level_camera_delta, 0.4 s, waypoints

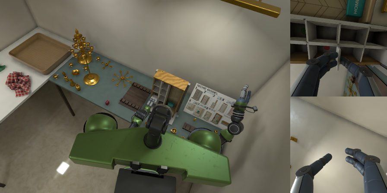R 654 830 632, 50 -16 85, 49 86 -12, 33, tips 0 -25 145, 12 24 147, -12 24 147. L 147 1295 828, 47 11 87, -5 99 -9, 2, tips 0 10 145, 12 -10 147, -12 -9 147. Base. Camera 2276, 5 83 56, 100 -6 0

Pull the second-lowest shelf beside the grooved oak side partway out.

R500500500500500500501t500500501i500500500m500501500 L498500496500500500498t500499500i500502500m500501500 B500500500
